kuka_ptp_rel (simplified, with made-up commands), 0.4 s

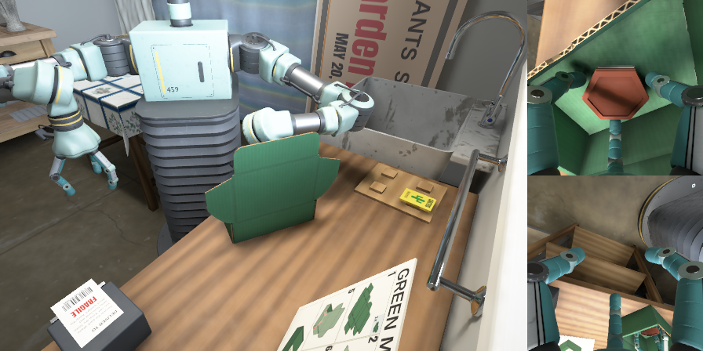R joints 91 46 -81 120 -127 121 83, 423 -202 918, 0 0 -100, -64 77 0, 85, tips 0 -51 146, 44 25 147, -44 25 147. L joints 70 47 -76 121 -142 118 139, 417 214 803, 0 0 -100, -30 95 0, 83, tips 0 51 146, 43 -24 146, -43 -24 146. Torso joints 282. Base. Camera 1028 166 1362, -80 6 -60, 8 100 0

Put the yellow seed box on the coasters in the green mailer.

R: GRIP(85.9)
L: PTP_REL {A1 1.73, A2 -0.02, A3 0.41, A4 0.42, A5 1.06, A6 1.51, A7 -0.31}
L: GRIP(87.2)
L: SET_index({index_x 1.6, index_y -1.0, index_z 0.0})
